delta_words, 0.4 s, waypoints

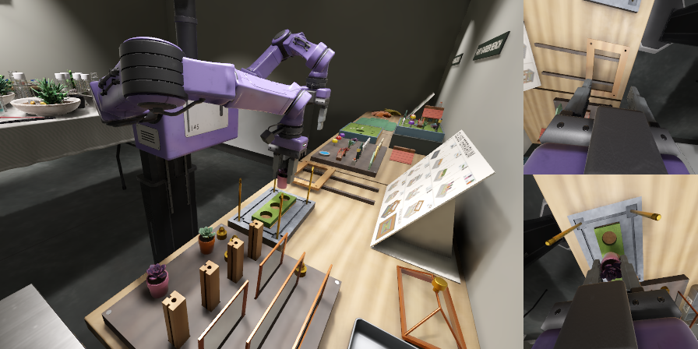R 84 294 610, -1 100 -1, 83 1 -55, 35. L 184 186 828, 0 100 0, -85 0 53, 67. Base. Camera 392, 3 43 90, 100 -7 0

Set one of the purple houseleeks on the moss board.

R right 14 down 38 away 18 ccw 2 close 2 L up 1 near 1 B500500500
